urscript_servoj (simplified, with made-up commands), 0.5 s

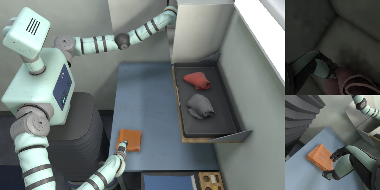R joints 33 71 -62 116 111 -34 -46, 341 -176 102, 4 20 -98, 18 96 21, 40, tips 13 13 104, 17 65 105, 4 66 105. L joints 77 31 10 42 13 -40 18, 786 401 522, 74 19 -65, -63 -16 -76, 1, tips 4 -28 105, 21 -37 104, 4 -44 108. Torso joints 336. Base. Camera 468 -588 1072, -2 63 -77, 100 1 -2
right: servoj([0.5836, 1.2444, -1.0875, 2.0229, 1.9396, -0.5888, -0.7973])
right: rq_move(128)
right: set_thumb([0.013, 0.013, 0.104])
right: set_index([0.017, 0.065, 0.105])
right: set_middle([0.004, 0.066, 0.105])
left: servoj([1.3417, 0.5356, 0.1756, 0.7315, 0.2232, -0.6912, 0.3189])
left: rq_move(253)
left: set_thumb([0.004, -0.028, 0.105])
left: set_index([0.021, -0.037, 0.104])
left: set_middle([0.004, -0.044, 0.108])
set_torso([0.336])
set_base([0.000, 0.000, 0.0000])

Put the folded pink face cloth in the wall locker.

right: set_index([0.018, 0.065, 0.105])
left: servoj([1.1916, 0.5062, 0.2140, 0.9919, 0.2630, -0.8373, 0.3557])
left: rq_move(254)
left: set_thumb([0.014, -0.049, 0.098])
left: set_index([0.017, -0.030, 0.100])
left: set_middle([0.004, -0.033, 0.102])
